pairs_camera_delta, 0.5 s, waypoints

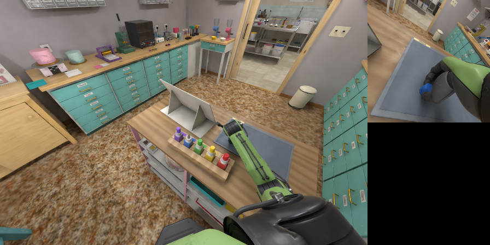R 304 110 773, 0 69 72, 79 -44 43, 17, tips 16 30 124, 24 61 125, 6 63 125, -10 40 60. Base. Head -17 46. Camera 666, 0 -70 -72

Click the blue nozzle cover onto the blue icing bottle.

position x=-17 y=-31 z=-48 rotation rx=-0.4 ry=+2.0 rz=+2.1 grip=-15 thumb thumb_x=+1 thumb_y=+19 thumb_z=-6 index index_x=-1 index_y=-8 index_z=-2 middle middle_x=-1 middle_y=-9 middle_z=-4 ring ring_x=+0 ring_y=+1 ring_z=-3
